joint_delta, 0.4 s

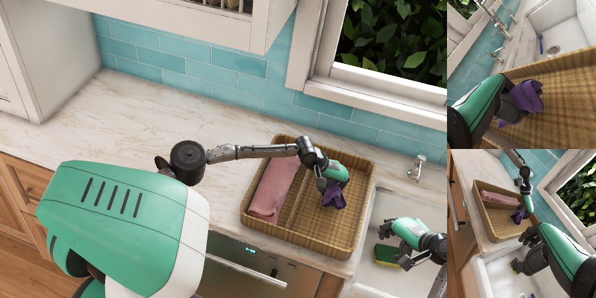R joints 63 53 -26 81 96 -87 -43, 563 -299 1064, 9 15 -99, 48 86 17, 44, tips 15 17 124, 21 77 125, 4 76 126, -12 77 121, -27 79 109. L joints 99 0 -101 39 102 -46 -2, 686 -70 964, 3 -3 -100, -77 64 -4, 9, tips 14 -26 125, 21 -50 126, 4 -50 125, -13 -49 122, -27 -49 109. Torso joints 253. Base. Camera -180 -380 2030, 52 46 -72, 68 -74 2

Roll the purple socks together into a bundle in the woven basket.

R501500500500500500500500t500500500i500501500m500500500l500500500 L489492470489523526491565t501529500i500456501m500457501r499456501l498456499 B500500500
